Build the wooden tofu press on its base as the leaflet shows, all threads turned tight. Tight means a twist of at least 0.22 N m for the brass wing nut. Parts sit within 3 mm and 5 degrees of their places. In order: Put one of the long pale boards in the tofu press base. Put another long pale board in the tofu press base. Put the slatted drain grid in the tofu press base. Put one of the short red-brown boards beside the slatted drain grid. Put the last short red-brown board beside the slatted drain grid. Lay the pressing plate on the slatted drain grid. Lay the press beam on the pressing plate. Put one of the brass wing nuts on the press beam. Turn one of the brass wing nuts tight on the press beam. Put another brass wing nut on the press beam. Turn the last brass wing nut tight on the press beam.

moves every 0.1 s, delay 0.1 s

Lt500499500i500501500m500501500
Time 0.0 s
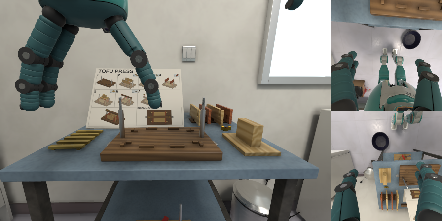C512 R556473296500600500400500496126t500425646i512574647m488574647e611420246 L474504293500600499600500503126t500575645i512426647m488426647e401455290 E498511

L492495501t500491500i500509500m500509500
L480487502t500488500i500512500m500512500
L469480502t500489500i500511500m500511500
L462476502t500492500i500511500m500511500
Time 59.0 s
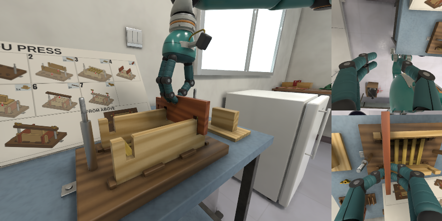C515 R503513332492599493419490442005t500490644i512512646m488512646e582454330 L408477247500600499581500559044t500531646i512470647m488470647e376445185 E464515

R500503501
R500506501500499500500
R500508500
R500507500
R500505500
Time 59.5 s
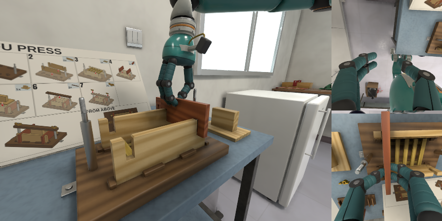C515 R503515332493599493420490441005t500490644i512512646m488512646e582455330 L408477247500600499581500559044t500531646i512470647m488470647e376445185 E464515

hold
hold
hold
R500506500501500499500
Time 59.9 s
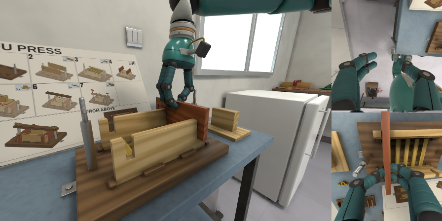C515 R503516332492599493420490441005t500490644i512512646m488512646e582455330 L408477247500600499581500559044t500531646i512470647m488470647e376445185 E464515

R500513500502500498500i500467479m500466479
R500513499
R500509500
R500508500499500501500
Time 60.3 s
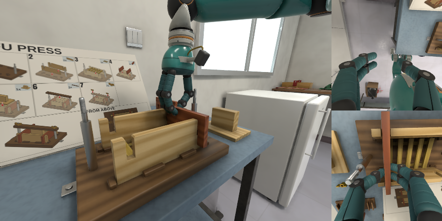C515 R504521332494600495420492441005t500490644i512512646m488511646e581457331 L408477247500600499581500559044t500531646i512470647m488470647e377445185 E464515

R500507501
R501504501499500501500
R500501500
hold
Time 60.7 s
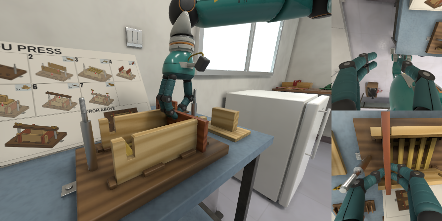C515 R504523333493600494420490441005t500490644i512512646m488511646e582458331 L408477247500600499581500559044t500531646i512470647m488470647e376445185 E464515

hold
Rt500528483i500474485m500473485
Rt500510495i500490496m500490496
Rt500499500i500501500m500501500
Rt500498500i500502500m500502500
Rt500498500i500503500m500503500
Rt500497500i500503500m500504500
Rt500492500i500507500m500507500
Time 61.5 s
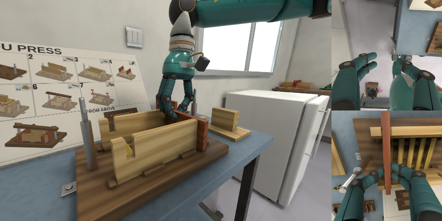C515 R504523333493600494420490441011t500486644i512515646m488515646e582458331 L408477247500600499581500559044t500531646i512470647m488470647e376445185 E464515

Rt500493501i500505500
hold
hold
R500497500t500498500i500501500
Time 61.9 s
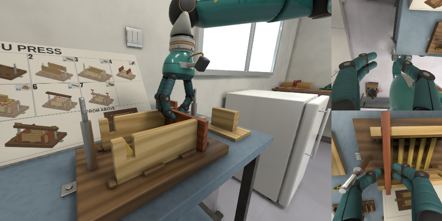C515 R504523333493600494420490441024t500479645i512520646m488521646e582458331 L408477247500600499581500559044t500531646i512470647m488470647e376445185 E464515

R500484500
R500469504t500499500
R499464517502501501500
R498467531504501501500e497490498
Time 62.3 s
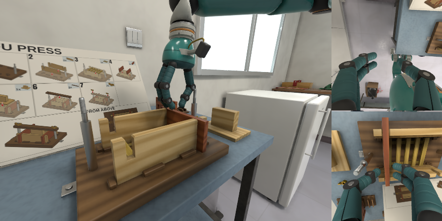C515 R503514334493600494420490441026t500478645i512521646m488521646e582456330 L408477247500600499581500559044t500531646i512470647m488470647e376445185 E464515

R497477543506500501500e494492501
R496488550507500501500
R496497553507501502500
R497506552507501502500
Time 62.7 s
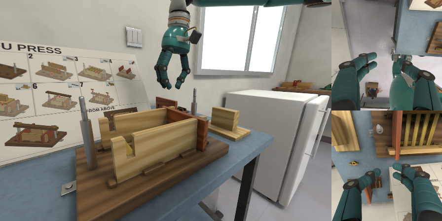C515 R502505354490599503419494441026t500478645i512521646m488521646e579452331 L408477247500600499581500559044t500531646i512470647m488470647e376445185 E464515

R497511552507501502500
R496516551507500502500
R496519550508500502500
R497522548508501501500
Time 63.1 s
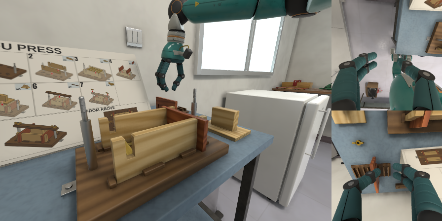C515 R500511376487598512419497441026t500478645i512521646m488521646e574456334 L408477247500600499581500559044t500531646i512470647m488470647e376445185 E464515

R497522544507501501500
R497520536505500501500
R498512521504500501500
R500505507
